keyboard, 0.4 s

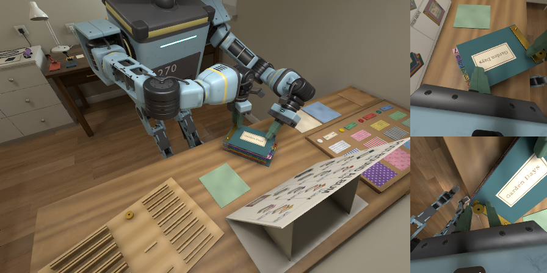R 118 527 639, 0 100 -1, 35 -1 -94, 31. L 236 533 556, -55 72 -42, -46 17 87, 0. Base. Camera 600, -2 69 73, 100 3 0

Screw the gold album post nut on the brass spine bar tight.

R> f1 e28 x31
